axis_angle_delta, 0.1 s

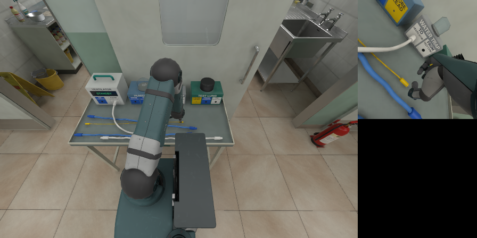R -76 -499 61, -18 1 -98, -4 -100 -1, 14, tips 17 27 107, 18 67 107, 6 44 75. Base. Head -90 54. Camera -59 100 885, 0 -58 -81, -100 0 0

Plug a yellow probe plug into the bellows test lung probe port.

position: 0.0 -0.1 -0.4; gripper: 1.4; thumb: 0.0 0.0 0.0; index: 0.0 0.0 0.0; middle: 0.0 0.0 0.0
base: 0.0 0.0 0.0
head: 0.1 0.0
